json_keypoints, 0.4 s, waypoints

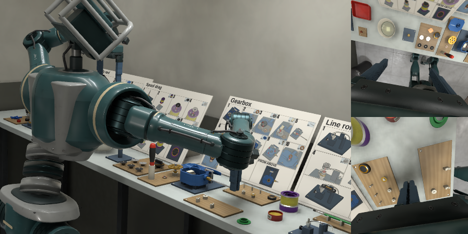R 440 -289 852, 0 2 -100, -100 -2 0, 4. L 331 276 1131, 0 0 -100, 0 -100 0, 110. Base. Camera -811 -1435 1416, 64 74 -20, 76 -64 5
{"right": {"points": [439.7, -290.9, 971.5, 451.9, -288.4, 851.6, 428.2, -288.8, 851.5]}, "left": {"points": [330.6, 275.7, 1251.2, 330.5, 210.7, 1131.2, 330.6, 340.7, 1131.2]}, "base": [0.0, 0.0, 0.000]}

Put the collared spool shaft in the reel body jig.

{"right": {"points": [438.7, -259.1, 972.4, 449.2, -255.7, 852.4, 429.2, -256.1, 852.3]}, "left": {"points": [330.5, 275.8, 1251.2, 330.4, 210.8, 1131.2, 330.5, 340.8, 1131.2]}}
